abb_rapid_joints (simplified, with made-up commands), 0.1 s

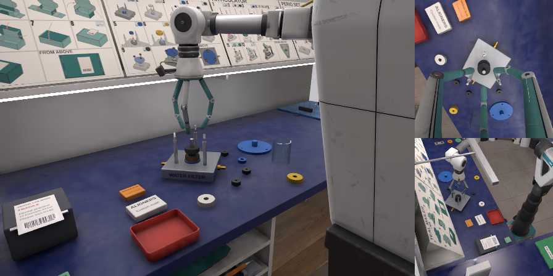R joints 85 37 -83 74 -95 92 -95, 616 -171 149, 0 0 -100, 67 -74 0, 54, tips 0 -33 200, 29 17 199, -29 17 199. Torso joints 452. Base. Camera -56 272 408, 75 -56 -35, -60 -80 -2
MoveAbsJ [84.6,36.9,-83.1,74.0,-95.5,91.8,-95.5], v10, fine, tool0;
g_MoveTo 53.6;
Set_thumb [0.0,-33.1,199.6];
Set_index [28.7,16.6,199.3];
Set_middle [-28.8,16.8,199.0];
Set_torso [451.9];
Set_base [0.0,0.0,0.0];

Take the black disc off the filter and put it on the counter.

MoveAbsJ [81.0,36.7,-84.2,73.2,-97.3,87.9,-95.9], v200, fine, tool0;
Set_thumb [0.0,-32.8,199.2];
Set_index [28.1,16.3,199.2];
Set_middle [-28.9,16.8,199.0];
Set_base [-0.1,0.1,0.0];
